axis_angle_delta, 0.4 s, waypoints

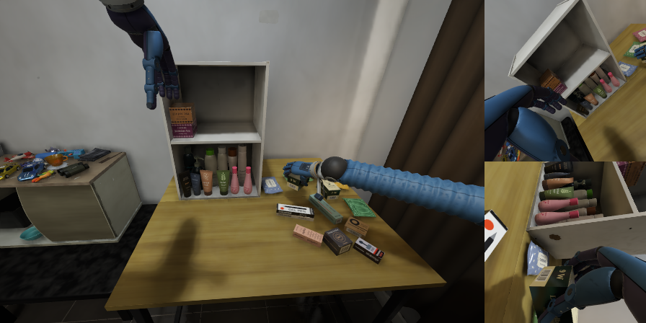R 820 -312 120, 59 -20 -78, 55 81 21, 67, tips 15 0 144, 23 82 142, 6 81 142, -11 81 137. L 551 129 518, 0 0 -100, -100 0 0, 116, tips 15 27 139, 23 -111 142, 6 -111 142, -10 -112 137. Camera 147 -8 573, 88 -6 -46, -7 -100 1

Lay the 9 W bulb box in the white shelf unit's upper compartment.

right position: -2.7 4.2 5.0; rotation: 0.79 -0.60 0.12 0.4; gripper: 5.2; thumb: 0.0 0.9 0.2; index: -0.1 -0.7 0.0; middle: 0.0 -0.3 -0.1; ring: 0.0 -0.2 -0.1
left position: 0.0 -0.1 0.0; rotation: -0.73 -0.68 -0.02 0.1
